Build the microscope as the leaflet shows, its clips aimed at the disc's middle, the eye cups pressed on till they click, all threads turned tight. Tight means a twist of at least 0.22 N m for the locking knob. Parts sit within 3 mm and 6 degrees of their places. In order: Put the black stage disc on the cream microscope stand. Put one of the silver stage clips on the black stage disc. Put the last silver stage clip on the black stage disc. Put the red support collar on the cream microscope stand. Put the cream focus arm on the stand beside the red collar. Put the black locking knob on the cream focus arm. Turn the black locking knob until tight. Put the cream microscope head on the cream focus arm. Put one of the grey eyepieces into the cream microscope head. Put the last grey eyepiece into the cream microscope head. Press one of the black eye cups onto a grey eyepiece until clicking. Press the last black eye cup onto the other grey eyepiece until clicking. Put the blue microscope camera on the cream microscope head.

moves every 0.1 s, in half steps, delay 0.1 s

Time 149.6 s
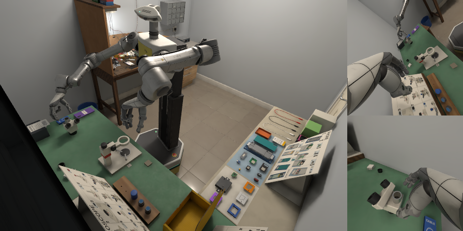C538 R328704485537590475444500417075t511506634i526597636m507597635r490544571e343657606 L468625383494595469584488447036t514475634i526423636m507423636r489457571e540569454

R500500502 L533468486496496498500
L515484494496498498500
R500498502500500500500
L502498504
hold
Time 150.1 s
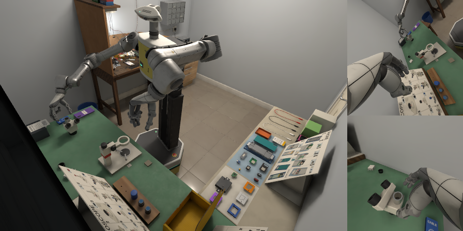C538 R328704485537589475444500417075t511506634i526597636m507597635r490544571e343657606 L474619379494594466585487449036t514475634i526423636m507423636r489457571e540568455

hold
L501498506
R500498504
hold
R501498506
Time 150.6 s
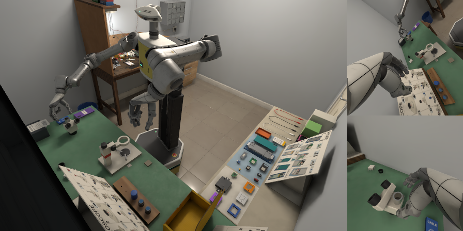C538 R328704485537589475444500417075t511506634i526597636m507597635r490544571e343657606 L474619379494594466585486449036t514475634i526423636m507423636r489457571e540567455

R499498508 L501498508
hold
L503496506500500500500
hold
hold
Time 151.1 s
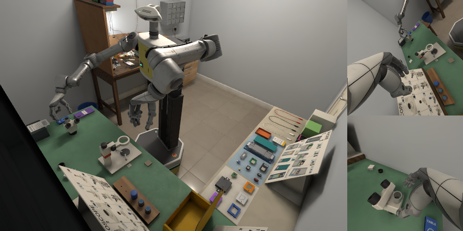C538 R327704486537589475444500417075t511506634i526597636m507597635r490544571e343657607 L474619380494594466585487449036t514475634i526423636m507423636r489457571e540567456

R510514497
R517530492
R521538490
R519538490500500498500
R517534492
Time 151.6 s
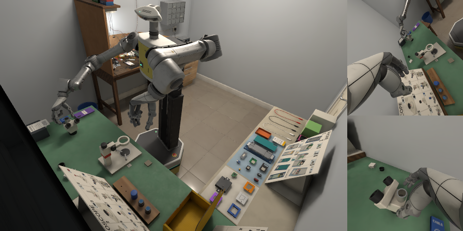C538 R331712483538589475444500417075t511506634i526597636m507597635r490544571e346662604 L474619380494594466585487449036t514475634i526423636m507423636r489457571e540567455

R515530492
R513526495 L501498506
R513526495e510508485
R513526495
R511524495
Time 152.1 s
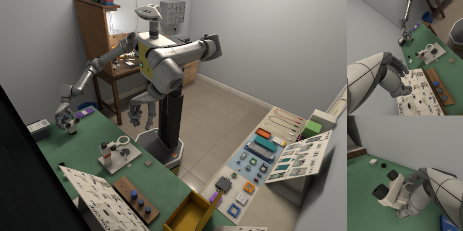C538 R335720480538589475444500417075t511506634i526597636m507597635r490544571e349665601 L474619380494594466585487449036t514475634i526423636m507423636r489457571e540567456

R508514499
hold
hold
Rt500501500i500499500m500498500r500499500
Rt501504500i500495500m500495500
Rt501508500i500492500m500492500
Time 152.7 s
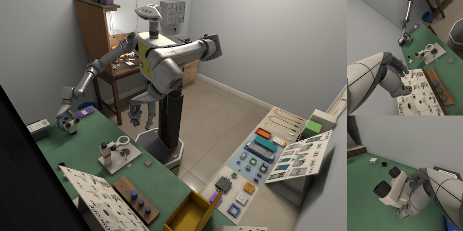C538 R335722480538589475444500417074t511506634i526596636m507596635r490544571e350667600 L474619380494594466585487449036t514475634i526423636m507423636r489457571e540567456

Rt502510500i500490500m500490500
Rt502511500i500490500m500489500
Rt502510500i500489500m500489500
Rt500499500i500499500m500499500
Rt501514498i499493499m500493498r500500499
Rt502531493i498486497m499486495r500500497
